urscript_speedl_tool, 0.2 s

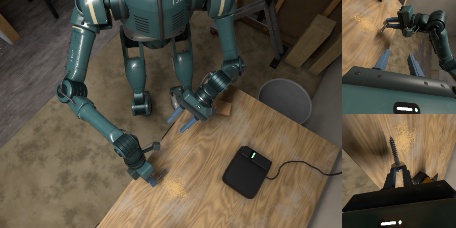R -66 881 93, 34 83 -44, 65 -54 -53, 18. L 28 759 274, -65 58 -50, -76 -50 41, 50. Camera 954, 1 92 38, 100 -1 0

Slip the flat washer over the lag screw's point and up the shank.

speedl(in_tool([0.003, -0.026, 0.070, 0.16, -0.03, -0.42]), a=5) # right
rq_move(255) # right
speedl(in_tool([0.000, 0.000, 0.000, 0.00, 0.00, 0.00]), a=5) # left
rq_move(139) # left
